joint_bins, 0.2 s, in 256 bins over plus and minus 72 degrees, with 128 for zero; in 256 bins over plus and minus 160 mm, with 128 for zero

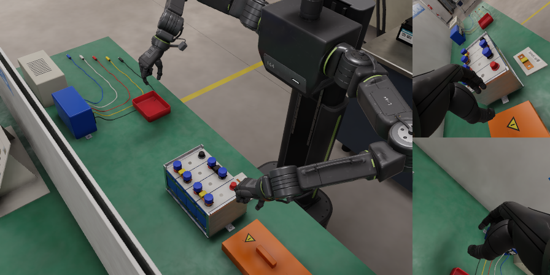R joints 119 77 -117 129 -114 65 -123, 465 -285 268, 0 0 -100, 100 1 0, 21, tips 13 16 105, 13 62 105, 5 36 62, -8 34 56, -18 33 50. L joints 96 66 -109 98 122 -54 -60, 486 257 180, 0 2 -100, -19 98 1, 37, tips 12 -15 104, 20 -64 105, 5 -64 106, -9 -34 55, -18 -33 50. Torso joints 710. Base. Camera 959 684 1055, -42 -57 -71, -80 60 0

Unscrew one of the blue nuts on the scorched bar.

128 128 128 128 128 128 128 65 128 128 128 128 128 128 128 128 128 128 128 128 128 128 128 128 112 128 121 135 112 104 115 128 128 128 128 128 128 128 128 128 128 128 128 128 128 128 128 128 128 128
